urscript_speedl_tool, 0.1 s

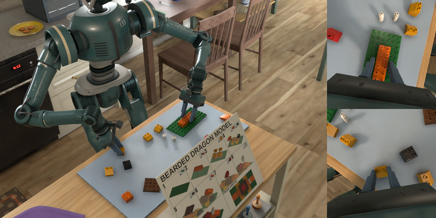R -231 1057 1079, 42 91 1, 3 0 -100, 30. L 64 1052 1271, -27 90 -34, -78 1 63, 38. Base. Camera 1088, -3 62 79, 100 4 0

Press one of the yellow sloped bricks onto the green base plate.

speedl(in_tool([0.019, -0.003, -0.018, 0.00, 0.00, 0.00]), a=5) # right
rq_move(255) # right
speedl(in_tool([0.006, -0.001, -0.031, 0.04, 0.00, -0.08]), a=5) # left
rq_move(166) # left
set_base([0.000, 0.000, 0.00])
